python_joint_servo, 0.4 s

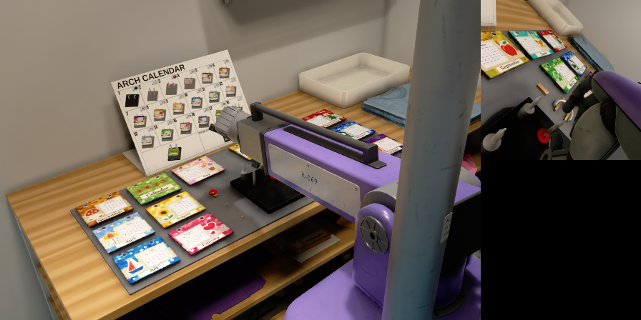R joints 8 82 92 -47 -71 83, 650 -221 87, 3 -17 -99, 17 -97 17, 14, tips 17 25 104, 18 71 105, 6 36 86, -8 31 78, -18 32 70. Torso joints 687. Base. Camera -244 536 785, 69 -51 -51, -63 -78 -6
arm.servo_j([0.146, 1.428, 0.092, -0.821, -1.244, 1.457])
arm.gripper.move(0.014)
arm.move_thumb(0.017, 0.025, 0.104)
arm.move_index(0.018, 0.071, 0.105)
arm.move_middle(0.006, 0.036, 0.086)
arm.move_ring(-0.008, 0.031, 0.078)
arm.move_little(-0.018, 0.032, 0.070)
torso.move(0.687)
base.move(0.000, 0.000, 0.000)

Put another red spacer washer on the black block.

arm.servo_j([0.034, 1.439, 0.106, -0.738, -1.231, 1.398])
arm.gripper.move(0.013)
arm.move_thumb(0.018, 0.025, 0.104)
arm.move_ring(-0.008, 0.031, 0.077)
